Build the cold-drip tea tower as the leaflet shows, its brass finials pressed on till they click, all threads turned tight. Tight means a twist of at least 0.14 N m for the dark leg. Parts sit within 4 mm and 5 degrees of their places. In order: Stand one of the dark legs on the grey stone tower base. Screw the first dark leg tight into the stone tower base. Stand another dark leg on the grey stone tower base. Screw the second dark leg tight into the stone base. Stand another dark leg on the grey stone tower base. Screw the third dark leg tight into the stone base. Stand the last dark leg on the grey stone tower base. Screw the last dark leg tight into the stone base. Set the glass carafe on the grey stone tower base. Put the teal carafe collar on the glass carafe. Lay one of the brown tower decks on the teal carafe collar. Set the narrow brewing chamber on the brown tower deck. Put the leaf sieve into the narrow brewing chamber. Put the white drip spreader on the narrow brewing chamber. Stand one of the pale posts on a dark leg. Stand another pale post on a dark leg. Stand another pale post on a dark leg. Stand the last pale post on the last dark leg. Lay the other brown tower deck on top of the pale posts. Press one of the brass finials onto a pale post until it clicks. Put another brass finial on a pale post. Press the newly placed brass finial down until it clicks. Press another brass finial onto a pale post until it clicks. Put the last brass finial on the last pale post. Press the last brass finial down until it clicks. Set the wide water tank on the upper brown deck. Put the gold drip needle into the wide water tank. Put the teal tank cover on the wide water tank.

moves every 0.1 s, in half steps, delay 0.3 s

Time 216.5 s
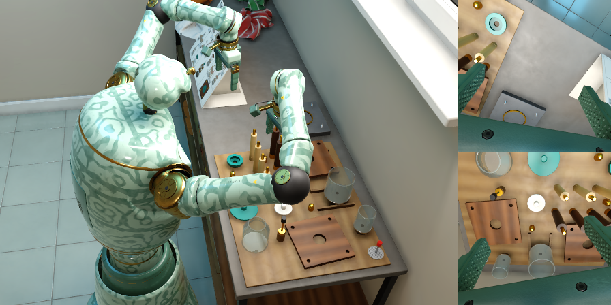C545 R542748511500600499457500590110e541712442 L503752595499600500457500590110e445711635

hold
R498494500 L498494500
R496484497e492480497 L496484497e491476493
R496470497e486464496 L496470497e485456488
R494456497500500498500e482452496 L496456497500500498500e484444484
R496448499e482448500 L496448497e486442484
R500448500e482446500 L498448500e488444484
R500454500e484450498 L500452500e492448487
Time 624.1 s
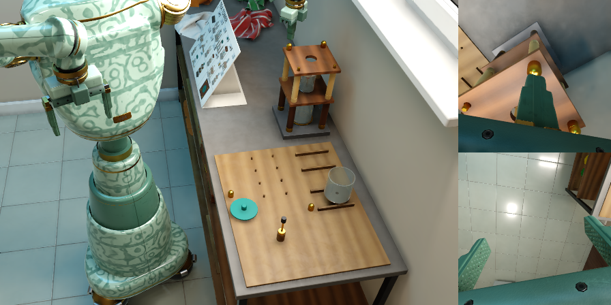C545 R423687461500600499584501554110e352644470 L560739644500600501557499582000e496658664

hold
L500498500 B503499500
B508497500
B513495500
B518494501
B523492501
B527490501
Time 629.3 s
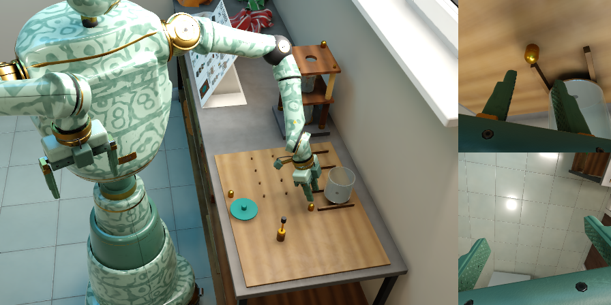C545 R434687417500600499584501554110e363644426 L578812517534592484543500590042e541711574

hold
L498512502
L499526504e499512486
L499542504e497520478
L500546502
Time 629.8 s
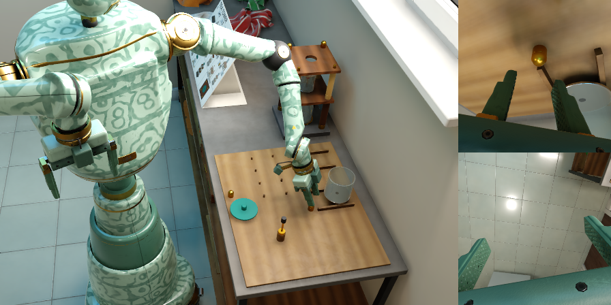C545 R434687417500600499584501554110e363644426 L578813516535592483543500590042e541712573

L498542502
L500528500
L498514500
hold
hold
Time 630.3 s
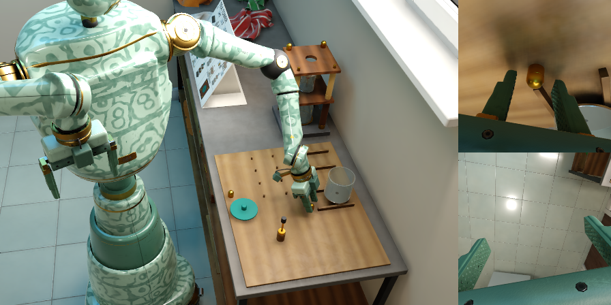C545 R434687417500600499584501554110e363644426 L578824517535592483542500591042e539718568

L500498500500500500467
hold
hold
hold
hold
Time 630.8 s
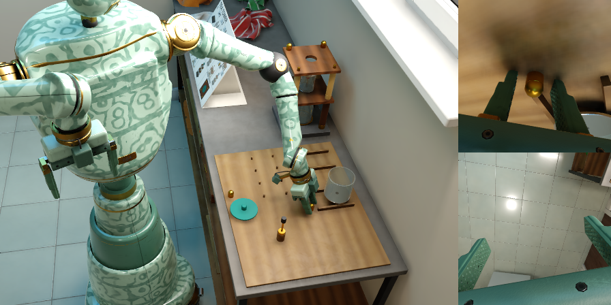C545 R434687417500600499584501554110e363644426 L578825517535592483543500590019e539719568

hold
L500486502
L501470504
L504444516500496500500
L503426532500492500500
L507418556500486500500
L511420575500480500500
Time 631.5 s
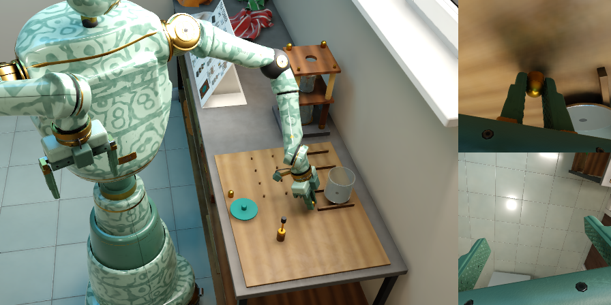C545 R434687417500600499584501554110e363644426 L578819518536592484542500591019e540715572

L513422585500478500500
L514424589500478502500
L515426591500478502500
L514426589500478500500
L512424590500478500500
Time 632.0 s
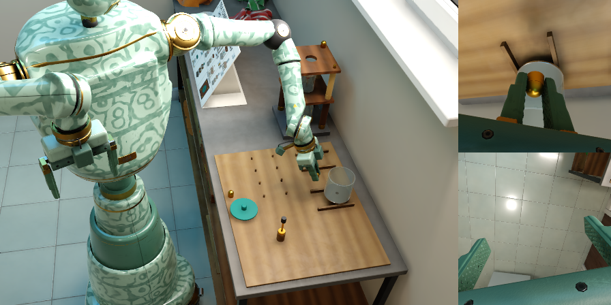C545 R434687417500600499584501554110e363644426 L581798536538592490526500596019e539697589

L513424591500476500500
L513426591500476500500
L514426589500478500500e456442549
L514424589500478502500
L512424590500478502500
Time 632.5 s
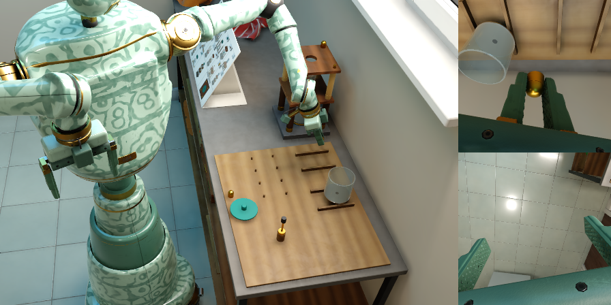C545 R434687417500600499584501554110e363644426 L585779559539592498506500600019e532679603

L512426590500478500500
L512426590500478500500
L512424590500476500500
L512426590500476500500
L513428591500478500500e461472519
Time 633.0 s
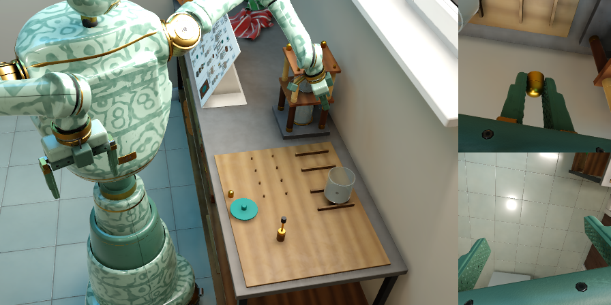C545 R434687417500600499584501554110e363644426 L588760582539592505487500599019e520665613

L513434593500478500500e467480516
L519452592500478500500e480492511
L526470586502478500500e497504505
L530490569502482500500
L532504550502488500500
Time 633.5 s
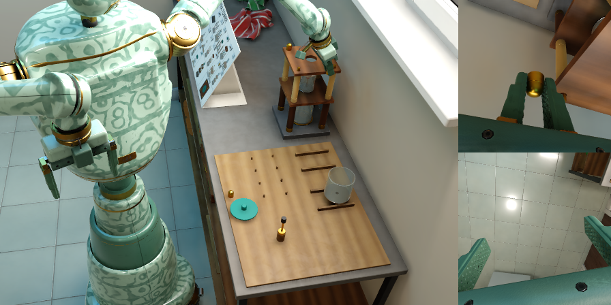C545 R434687417500600499584501554110e363644426 L592742606537592512467501594019e511658617

L528512533500492500500
L523514521
L512508509
hold
hold
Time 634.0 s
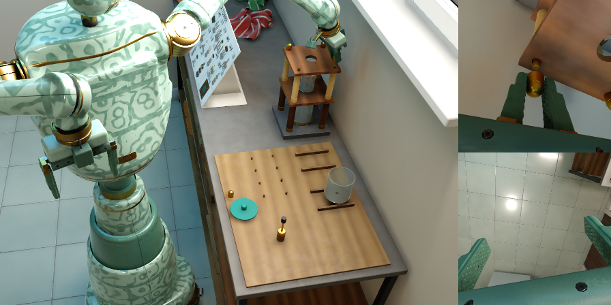C545 R434687417500600499584501554110e362644426 L600743618535592516457500590019e515663616

hold
L500500500
hold
L498502498
L495504497
L495506497
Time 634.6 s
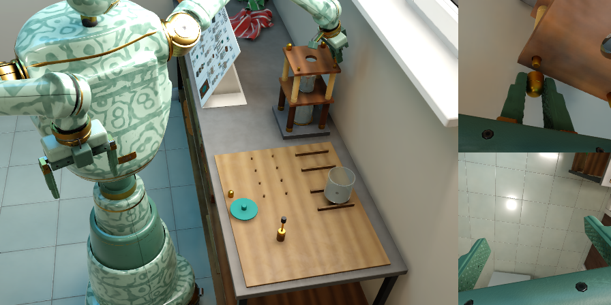C545 R434687417500600499584501554110e363644426 L600744618535592516457500590019e515664616

L495506497
L495506497
L495506497
L498508498
L500510498
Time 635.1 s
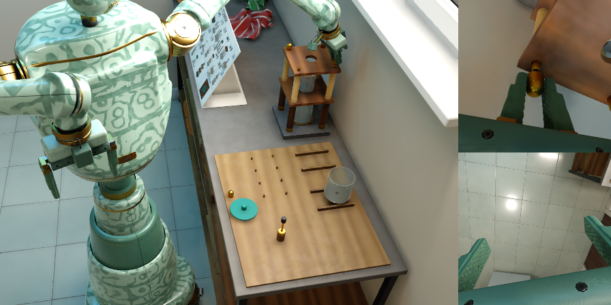C545 R434687417500600499584501554110e363644426 L600745618535592516457500590019e515663616

L500510500
L498510500
L498508500
L500508500
L500510500
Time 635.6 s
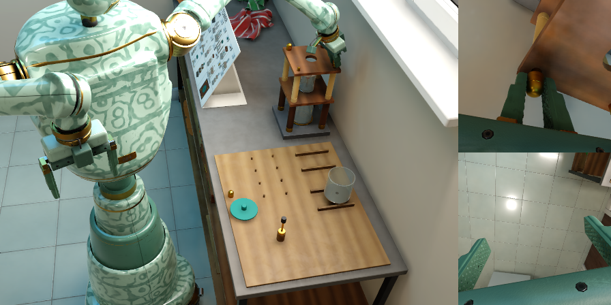C545 R434687417500600499584501554110e363644426 L599748617535592516457500590019e516664616

L500510500
L498512500
L500516500
L500518500500500502500
L502502502500500502500
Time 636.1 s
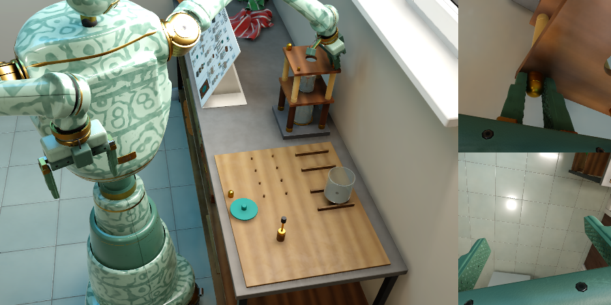C545 R433687417500600499584501554110e363644426 L599749617536592517457501590019e516665616

L502500500
hold
L498500498
hold
hold
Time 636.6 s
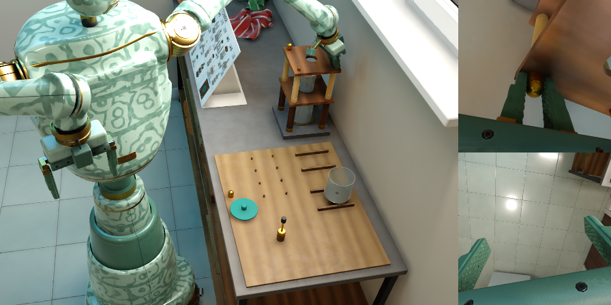C545 R434687417500600499584501554110e363644426 L600749618535592517457500590019e516665615

L500500500498500500517
L500500498
hold
hold
hold
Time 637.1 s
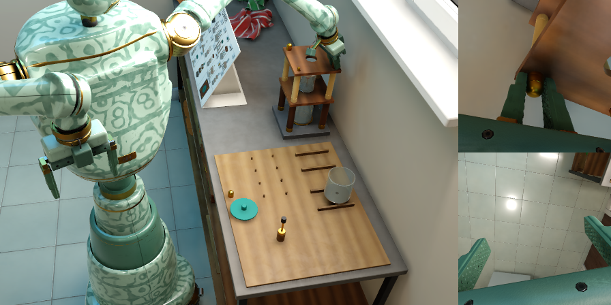C545 R434687417500600499584501554110e363644426 L599749618536592517457500590035e516665615

hold
L498488500
L494474499
L485456499
L477448497
L477454497
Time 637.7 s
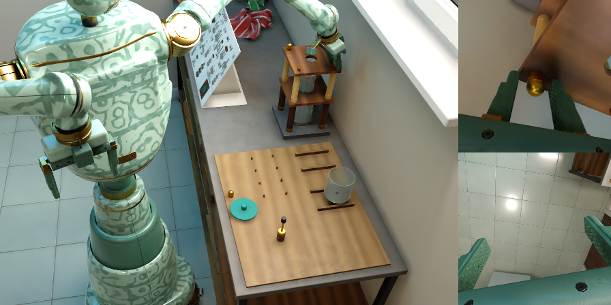C545 R434687417500600499584501554110e363644426 L599747617536592516457501590036e515663616

L483468496
L491486498500500502500
hold
L500500500
hold
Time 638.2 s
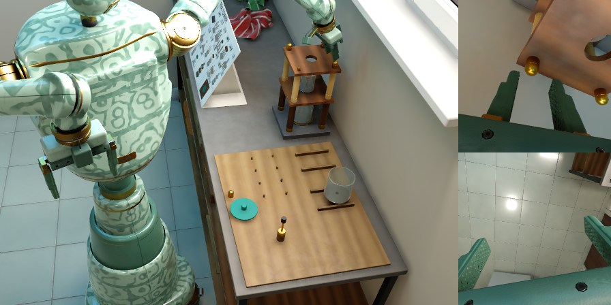C545 R434687417500600499584501554110e363644426 L594738616535592517457500590036e510657617

R498498500
R498488500e500488502 L498488500e504474491
R498472500e498472502 L500472500e510444481
R500458500e499456504 L498458502e512428479
R500456500e501454504 L498456502e510432481
R500464500e501462504 L500462500e509444484
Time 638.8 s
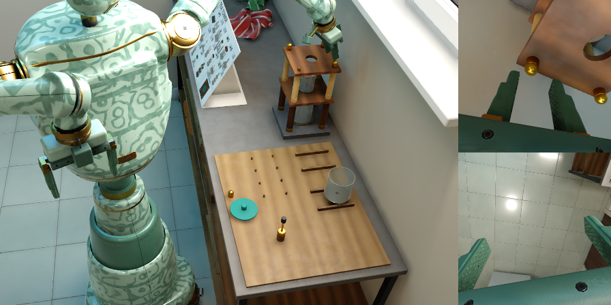C545 R434685417500600499584501554110e362641426 L594736616535592517457500590036e511652615

R500480500e500480500 L500478500e507464486
hold
hold
hold
L500498500
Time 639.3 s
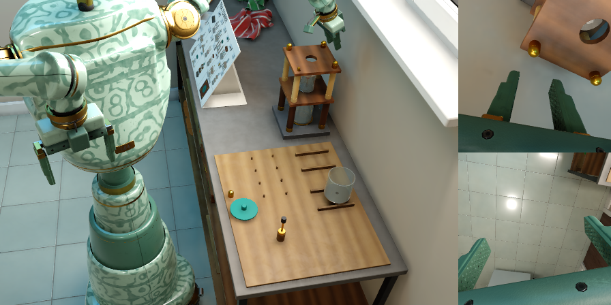C545 R434677417500600499584501554110e363633427 L594728617535592517457500590036e513640612

hold
L495496497
L487490495
L473480488
L461472482
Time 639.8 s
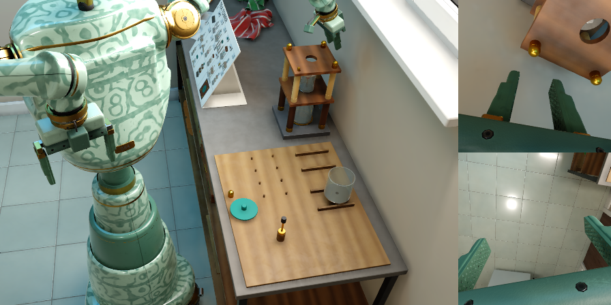C545 R434677417500600499584501554110e363633427 L594728616535592517457500590036e513640611

L463480480500502500500
L472502478498506502500
R500500500 L472528469499516504500
L463548455497524507500
L450562442497530507500
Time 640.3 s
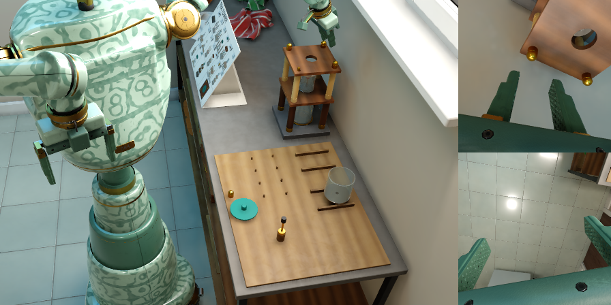C545 R434677417500600499584501554110e363633427 L587723612535592516458500591036e507633611

L442568433498534509500
L439570430498536509500
L439572430498536509503
L439574432498536509500e525528501
L437572432498536511500e526538504
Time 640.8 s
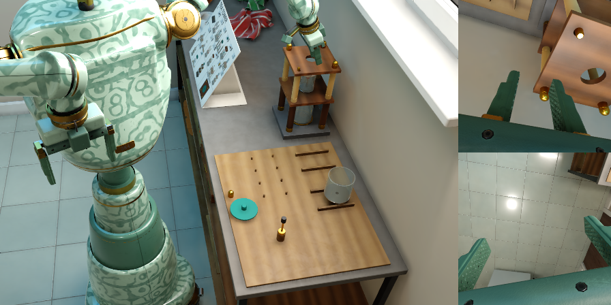C545 R434677417500600499584501554110e363634427 L575738599532594507481499598036e509635611

L437572432500536510500e530546505
L437572432502536510500e535556502
L439570432502534508500
L437572432502536508503
L437572432502536510500
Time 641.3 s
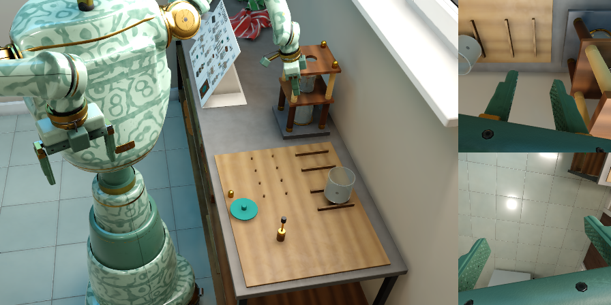C545 R434677417500600499584501554110e363633427 L559757582525597497514500599039e517645611

L437572432502536510500
L438570434504536509500
L438570434504536507500
L438572434506534507500
L438572436506534507500
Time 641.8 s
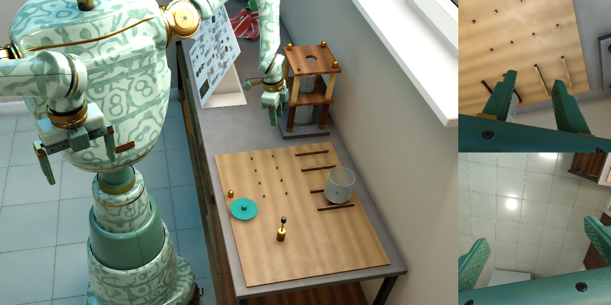C545 R434677417500600499584501554110e363634427 L543776564515599492545500590042e528663607

L438570436506536507500
L438570436506536507500
L438570434508536506500
L438570434507536505500
L441566440507534505500e504584427
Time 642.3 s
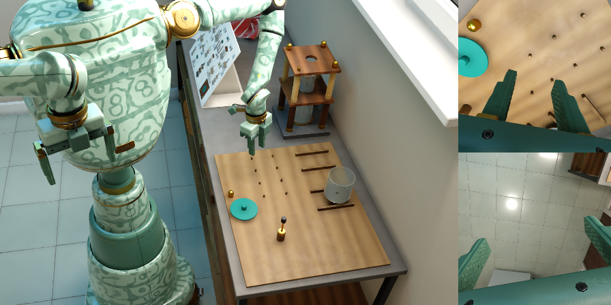C545 R434677417500600499584501554110e363634427 L527795547507600494571500571042e537687594

L446560445507530505500
L461546456505524503500
L473530473502516502500
L485514487
L493504495500502500500
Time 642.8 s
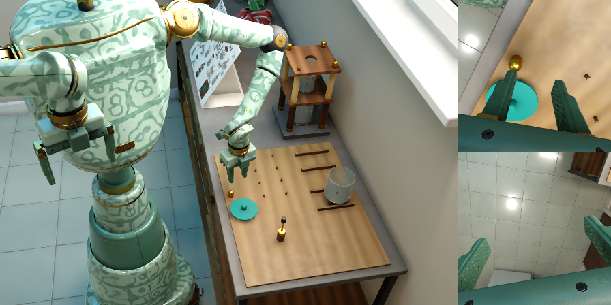C545 R434677417500600499584501554110e363634427 L513811533501600499587500549042e538705579

hold
hold
hold
Le509490484
Le514482472
Le517480465
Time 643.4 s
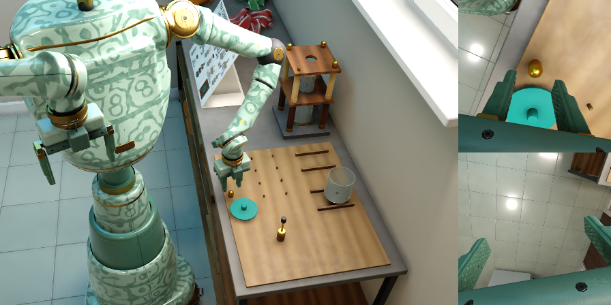C545 R434677417500600499584501554110e363634427 L510815529500600500591500542042e537710574

Le515480466
Le512482464
Le512480462
Le510482463
hold
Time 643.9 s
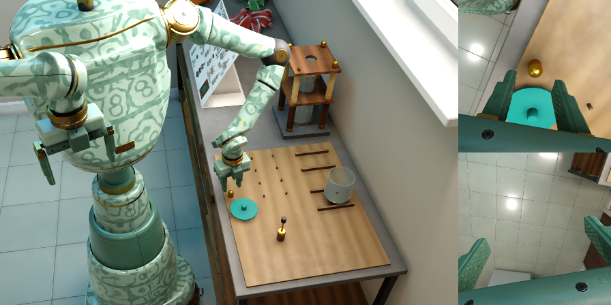C545 R434677417500600499584501554110e363633427 L510815529500600500591500542042e540705566

hold
hold
L500510502
L498524502500500502500
L498538502e489528498
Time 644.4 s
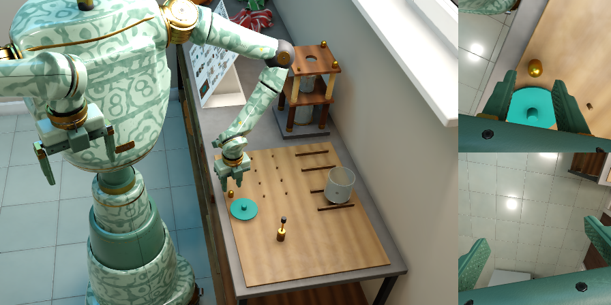C545 R434677417500600499584501554110e363633427 L510815529500600500591500542042e541703561

L498542502e485534497
L500536502
L500526500
L500514500
hold
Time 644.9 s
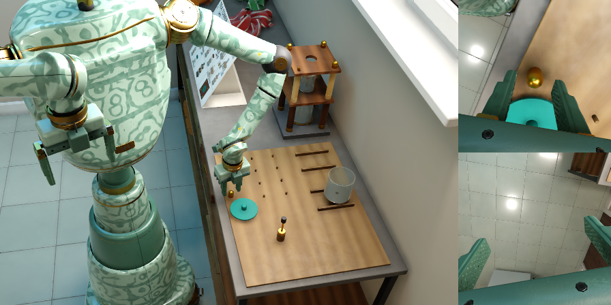C545 R434677417500600499584501554110e363633427 L509823530500600500591500542042e539709559

hold
L500498500500502500467
hold
L500500500500500500500
hold
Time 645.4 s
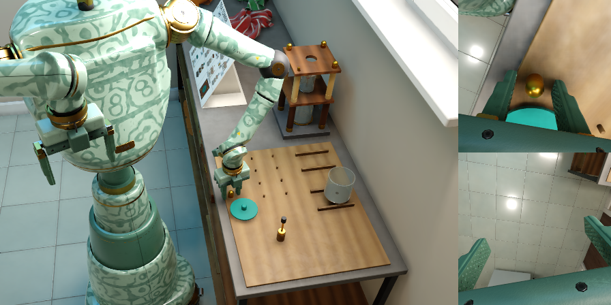C545 R434677417500600499584501554110e363633427 L509825530500600500591500542040e538711559

hold
hold
L498488502
L501472504500498500500
L509448512500492500500
L516430525500484500500
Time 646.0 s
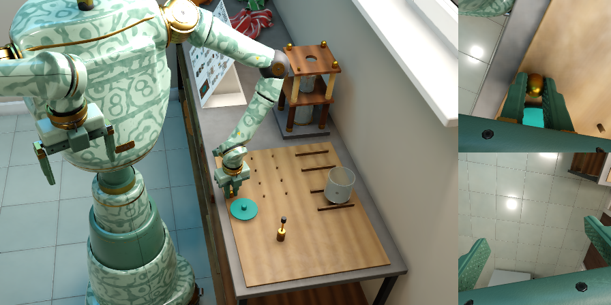C545 R434677417500600499584501554110e363633427 L509825530499600500591500542019e538710559

L528424541500476500500
L535428554500468500500
L540434559500464500500
L540436561500462500500
L540436561500462500500
